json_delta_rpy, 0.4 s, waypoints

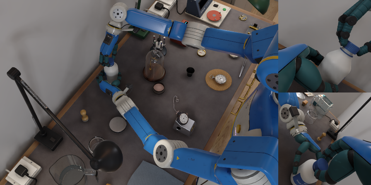R 702 -194 152, 0 0 -100, 26 97 0, 27, tips 16 27 123, 23 68 125, 7 69 125. L 702 -187 61, 22 -94 -25, -97 -23 0, 55, tips 15 -11 125, 21 -80 125, 4 -81 125. Camera 270 595 1309, 19 -50 -85, -94 -34 -1

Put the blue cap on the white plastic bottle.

{"right": {"position": {"x": -1.7, "y": 0.0, "z": -2.8}, "rotation": {"roll": 0.0, "pitch": 0.1, "yaw": -28.6}, "grip": 0.10, "thumb": {"thumb_x": 5.1, "thumb_y": 39.6, "thumb_z": -17.9}, "index": {"index_x": -2.9, "index_y": -21.4, "index_z": -7.1}, "middle": {"middle_x": -1.0, "middle_y": -18.1, "middle_z": -8.0}}, "left": {"position": {"x": 1.0, "y": 0.1, "z": -0.6}, "rotation": {"roll": -0.1, "pitch": 0.1, "yaw": 0.0}, "grip": 0.42, "thumb": {"thumb_x": 1.2, "thumb_y": -23.0, "thumb_z": -2.9}, "index": {"index_x": -0.1, "index_y": 13.9, "index_z": -1.9}, "middle": {"middle_x": 0.6, "middle_y": 8.8, "middle_z": -0.8}}}
